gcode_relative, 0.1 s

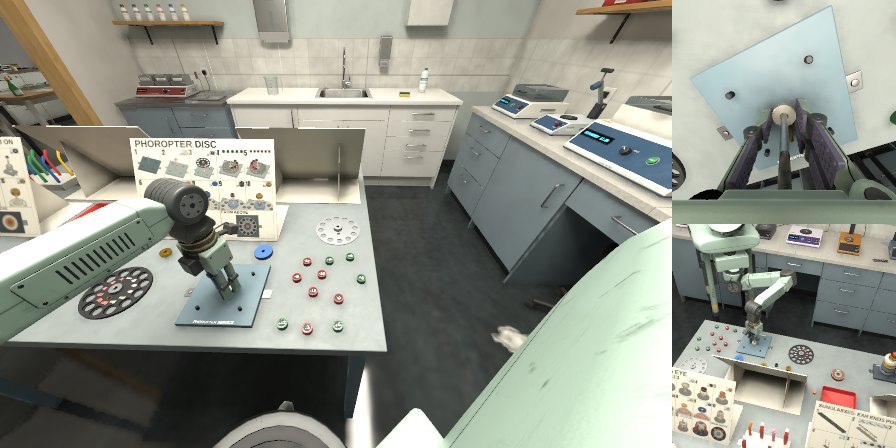R 636 -6 33, 0 0 -100, -86 -51 0, 28. Base. Head -34 40. Camera 226 -48 492, 63 -43 -64, -56 -83 0

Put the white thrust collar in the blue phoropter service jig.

G91 G1 X0.0 Y0.0 Z0.0 A0.0 B0.0 C0.0 S39.7
